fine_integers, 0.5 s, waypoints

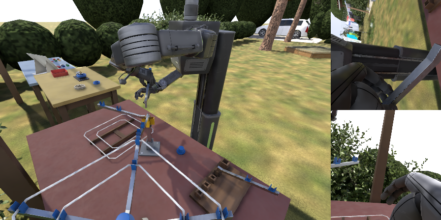R 315 -75 193, 46 65 -60, 81 -3 59, 40, tips 12 13 104, 20 65 105, 5 65 105, -8 34 56, -17 33 50. L 273 60 342, -16 -55 -82, 97 -22 -4, 8, tips 12 -27 105, 21 -47 106, 5 -48 105, -9 -36 47, -18 -35 43. Base. Camera 338 803 641, -18 -84 -52, -98 20 1
31489,-7495,19307,-17363,-21430,-13806,3978,1249,1304,10417,1975,6538,10512,514,6545,10483,-824,3375,5565,-1749,3316,4981,27329,6035,34202,21019,17026,-6992,774,1236,-2744,10479,2056,-4716,10632,527,-4839,10527,-867,-3559,4723,-1828,-3505,4328,0,0,0

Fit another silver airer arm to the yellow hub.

29770,4083,15307,-17137,-21509,-13785,3922,1265,1216,10454,1970,6541,10542,518,6600,10530,-830,3410,5570,-1798,3311,5041,26938,6115,30402,21181,17272,-6990,0,1510,-3905,10144,1887,-3952,10313,550,-4566,10391,-796,-3397,4854,-1799,-3504,4333,44,60,-7
